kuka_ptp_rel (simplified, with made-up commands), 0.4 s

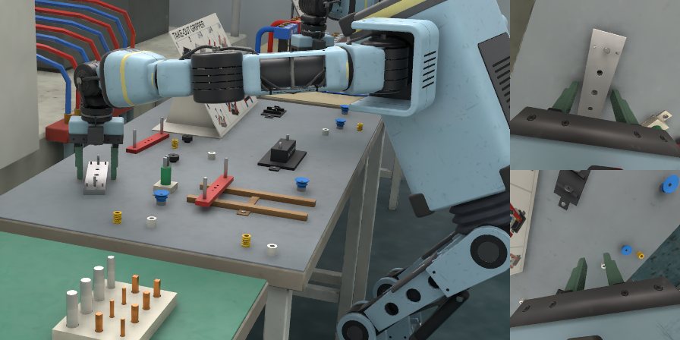R joints 136 48 -101 117 -80 86 -80, 452 -207 135, 0 1 -100, -54 -84 0, 31. L joints 116 53 -97 61 93 -80 -44, 596 494 15, 0 1 -100, -78 -62 0, 60. Torso joints 365. Base. Camera -472 1680 581, 47 -82 -32, -86 -51 6

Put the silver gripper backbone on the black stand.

L: PTP_REL {A1 0.00, A2 0.04, A3 -0.03, A4 0.32, A5 -0.34, A6 0.13, A7 0.62}
L: GRIP(29.6)
